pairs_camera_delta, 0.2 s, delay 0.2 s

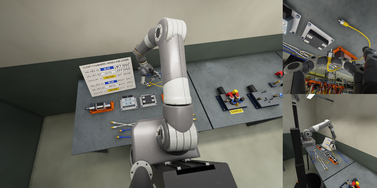R 76 -94 989, 32 74 59, 68 -61 40, 6, tips 0 -18 157, 30 101 174, 0 12 159, -30 95 176. Base. Head -7 62. Camera 979, 0 -47 -88

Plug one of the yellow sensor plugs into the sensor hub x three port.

position x=-15 y=+36 z=-16 rotation rx=-11.5 ry=+16.9 rz=+19.9 grip=-6 thumb thumb_x=+0 thumb_y=+11 thumb_z=-6 index index_x=+0 index_y=+0 index_z=+0 middle middle_x=+0 middle_y=-18 middle_z=-10 | base forward=+0 left=+0 turn_left=+0.0 | head pan=-0.2 tilt=-0.1
